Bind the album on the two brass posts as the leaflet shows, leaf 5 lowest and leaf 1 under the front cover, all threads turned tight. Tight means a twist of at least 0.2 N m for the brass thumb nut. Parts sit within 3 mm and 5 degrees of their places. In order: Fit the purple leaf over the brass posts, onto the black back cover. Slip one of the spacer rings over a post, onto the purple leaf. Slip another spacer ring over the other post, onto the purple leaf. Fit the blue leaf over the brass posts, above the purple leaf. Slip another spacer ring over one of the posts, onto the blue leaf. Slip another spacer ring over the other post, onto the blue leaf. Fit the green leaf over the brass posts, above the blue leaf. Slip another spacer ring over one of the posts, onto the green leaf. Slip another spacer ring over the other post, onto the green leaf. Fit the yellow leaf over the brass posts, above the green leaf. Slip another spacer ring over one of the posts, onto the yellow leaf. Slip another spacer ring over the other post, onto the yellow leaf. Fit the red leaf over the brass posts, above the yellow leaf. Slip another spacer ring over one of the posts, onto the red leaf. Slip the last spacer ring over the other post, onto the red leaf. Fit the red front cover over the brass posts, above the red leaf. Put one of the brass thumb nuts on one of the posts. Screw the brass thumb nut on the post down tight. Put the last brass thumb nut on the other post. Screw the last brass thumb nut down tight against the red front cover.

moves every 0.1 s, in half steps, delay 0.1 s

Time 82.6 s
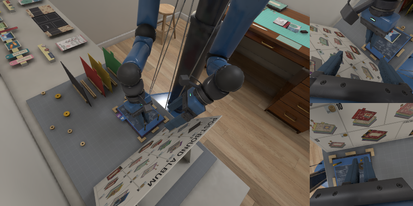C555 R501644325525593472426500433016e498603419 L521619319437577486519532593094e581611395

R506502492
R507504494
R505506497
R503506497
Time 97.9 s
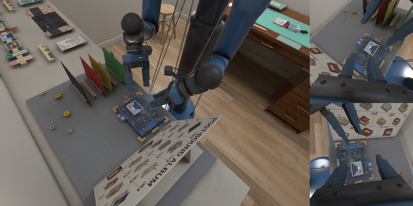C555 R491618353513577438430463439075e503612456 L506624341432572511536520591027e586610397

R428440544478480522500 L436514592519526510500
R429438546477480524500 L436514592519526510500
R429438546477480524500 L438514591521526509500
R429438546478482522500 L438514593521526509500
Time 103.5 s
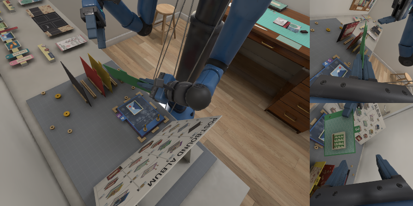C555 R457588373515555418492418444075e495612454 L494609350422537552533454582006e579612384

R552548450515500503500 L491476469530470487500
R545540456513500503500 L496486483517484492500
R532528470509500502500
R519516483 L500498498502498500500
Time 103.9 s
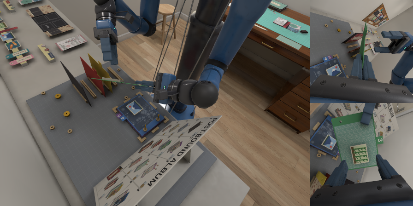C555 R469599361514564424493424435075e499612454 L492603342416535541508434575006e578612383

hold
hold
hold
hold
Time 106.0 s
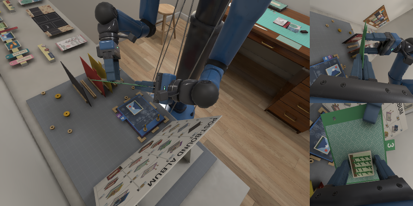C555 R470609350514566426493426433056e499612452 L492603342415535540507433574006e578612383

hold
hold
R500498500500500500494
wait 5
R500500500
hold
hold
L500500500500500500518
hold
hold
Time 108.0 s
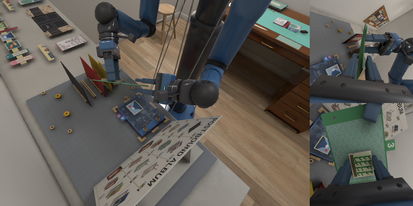C555 R470609350514566426493426433055e499612452 L492603342415535540507433574024e578612383

L515492494
L532488486498500500500
L546486479496502499500
R502506501503504497500 L551492473485504496500
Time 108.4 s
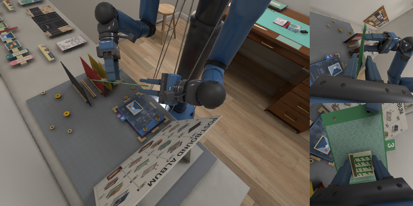C555 R470609350514566426493426433055e499612452 L499601339415536540507434575024e577612383

R507516502511510495500 L550504469473504492540
R512538505522520489500 L546522468458506488540
R519556510533532484500 L540536468445510485540
R524568515542538479500 L535542467438512482540
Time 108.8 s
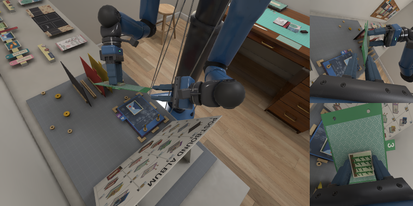C555 R473617352509576436476439424055e499612451 L509605332421553530507460591038e576612381

R528574516548542476500 L535542467438510480540
R530576515550544476500 L535542467438510480540
R531574517550544476500 L535540465438510482527
R528568516546540477500 L531536466442510483500
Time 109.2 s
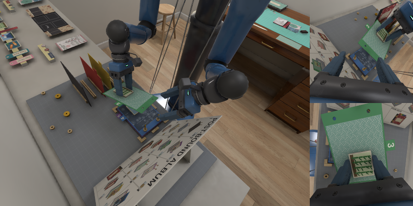C555 R479632354508592461446471421055e499611447 L516613325430571508512500599088e577612385

R526558512538534480500 L528530471449508486500
R519538510526524488500 L520520481465506490500
R510520506515514492500 L510510491480504495500
R503508503 L503504497
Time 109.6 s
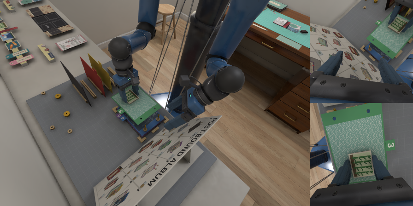C555 R484643357513598483427498432055e498610440 L521619319437576488519531593094e580611393

hold
R500498500500500500500
hold
hold
R503500497
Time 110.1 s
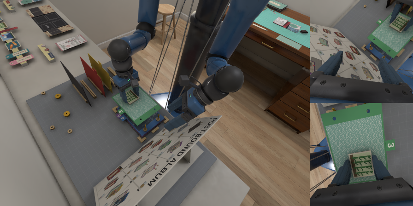C555 R484643357514598484426500433055e498610439 L521620319437576487519532593094e581611394

R507500494
R513502487
R520504481
R521504483
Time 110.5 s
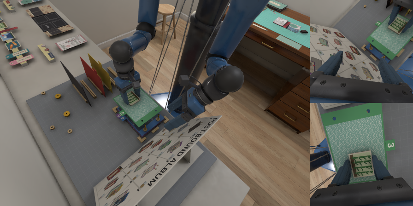C555 R487644354514598485426500433055e498609437 L521620319437576487519532593094e581611394

R515506486
R508510492
R501512498
R498514500
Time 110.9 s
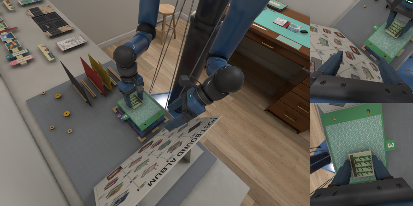C555 R489646352514598485426500433055e498609437 L521620319437576487519532593094e581611394

R499516502
R500514502
R500512500
R500508500
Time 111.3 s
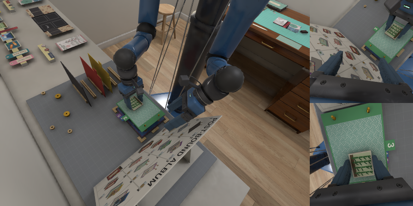C555 R489649352514598484426500433055e498609437 L521620319437576487519532593094e581611394

R500506502
hold
R500500500
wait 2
R500500500
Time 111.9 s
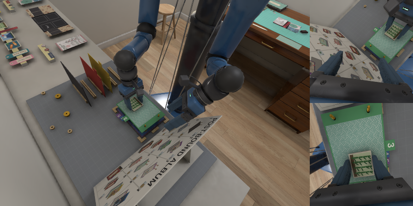C555 R489650352514598484426500433055e499609438 L521620319437576487519532593094e581611394

R500504500
R500512500
R500520500
R500522500
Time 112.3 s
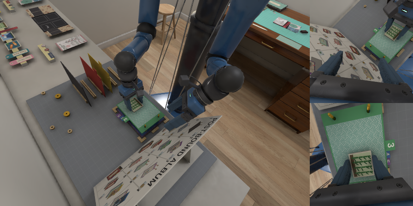C555 R489652352514598484426500433055e499609438 L521620319437576487519532593094e581611394

R500520502
R500512500
R500506500500500500515
hold
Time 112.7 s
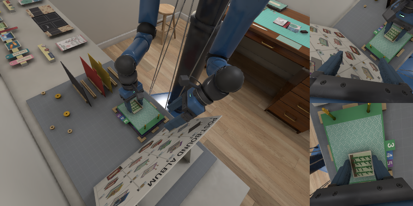C555 R489656352514598484426500433055e499610439 L521620319437576487519532593094e581611394

hold
hold
hold
hold
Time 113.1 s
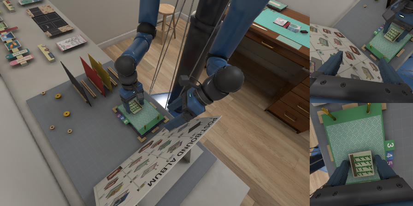C555 R489656352514598485426500433070e499610438 L521620319437576487519532593094e581611394

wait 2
R500492500
R499484502
R499474513498500499500
R499470529495500495464
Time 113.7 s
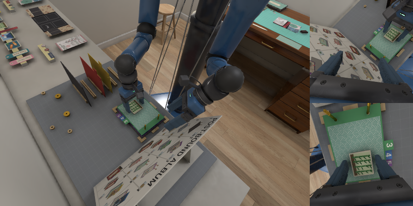C555 R489655352514598484426500433070e499610438 L521620319437576487519532593094e581611394

R494480553489500490500
R491494574487500487500
R490504587484500483500
R491510591482500484500
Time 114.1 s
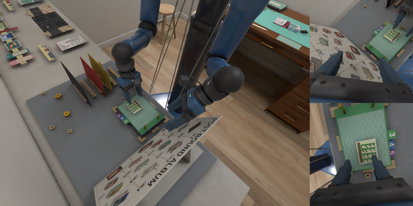C555 R487650363521595477426500433048e501612451 L521620319437576487519532593094e581611394

R492512586484500485500
R493510574487500487500
R495506548490500492500
R496502526495500495500
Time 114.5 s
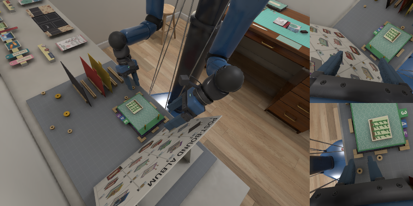C555 R486653384532588464426500433034e511611471 L521619319437576487519532593094e581611394

R498502511
hold
R500500500
hold
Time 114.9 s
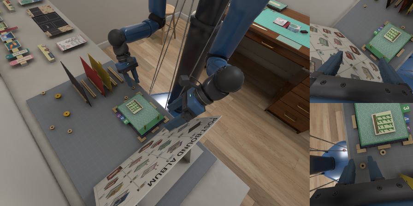C555 R485653386533587463426500433034e512611472 L521620319437576487519532593094e581611394

R500500500
R500504500
R499512502
R499524502
R499532502
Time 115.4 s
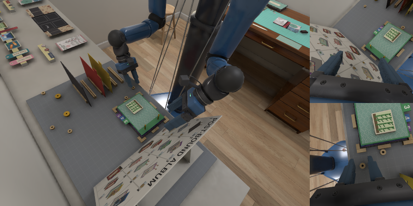C555 R485654386533587463426500433034e512611472 L521620319437576487519532593094e581611394

R499532502
R500526502
R500516502
R500508502
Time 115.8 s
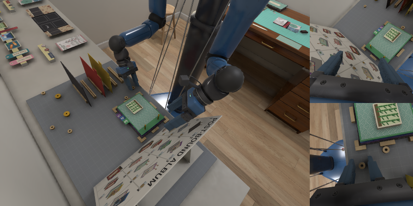C555 R485661386533587463426500433034e513611472 L521620319437576487519532593094e581611394

hold
hold
R500500498500498500474
hold
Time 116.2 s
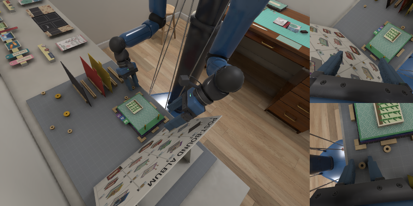C555 R485662387533587463426500433034e513611473 L521620319437576487519532593094e581611394

hold
R500500500
hold
hold
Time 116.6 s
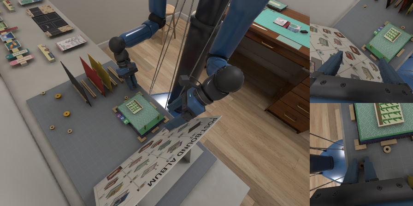C555 R485662386534587463426500432017e513611472 L521620319437576487519532593094e581611394

hold
hold
R500494500
R500486500
R501474498500502500500
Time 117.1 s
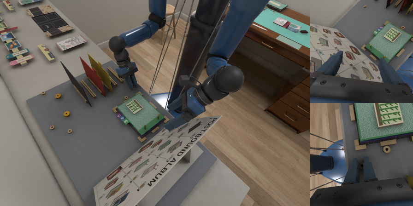C555 R485661386534587463426500432017e513611472 L521620319437576487519532593094e581611394

R503464489
R507462469
R514464449
R519474427
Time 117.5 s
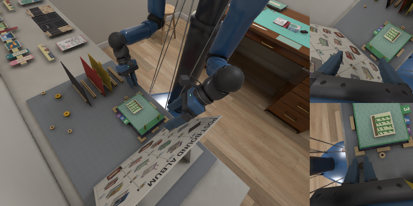C555 R486654382533587463426500433017e511612471 L521619319437576487519532593094e581611394

R522482412
R523484406500500500500
R525484406
R525484406
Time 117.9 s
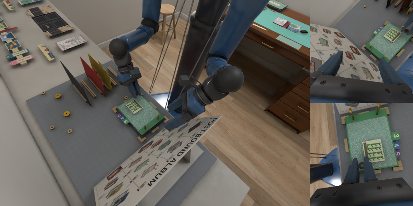C555 R492649359533587464426500433017e501612454 L521620319437576487519532593094e581611394

R525484406
R525484406
R523484406
R521486415
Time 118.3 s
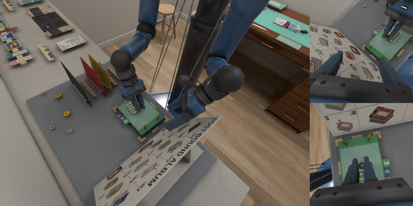C555 R497646338533587464426500433017e497609435 L521620319437576487519532593094e581611394

R519488425
R513490450
R506494474
R504498491
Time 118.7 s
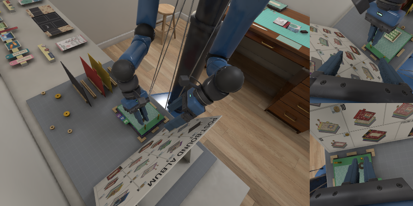C555 R500644326533587464426500433017e497605426 L521620319437576487519532593094e581611394

hold
hold
hold
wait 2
R501500498
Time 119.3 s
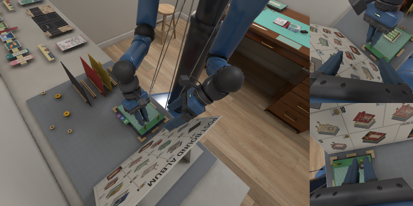C555 R500644326533587463426500433017e497605425 L521620319437576487519532593094e581611394

R503500497
R507500494
R509502494
R509502494
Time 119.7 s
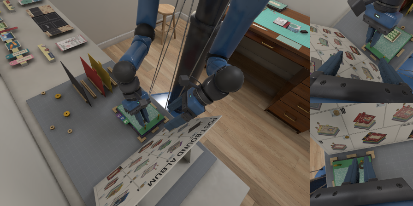C555 R501644325533587463426500433017e497605424 L521620319437576487519532593094e581611394

R507504494
R505504495
R503506497
R502510500
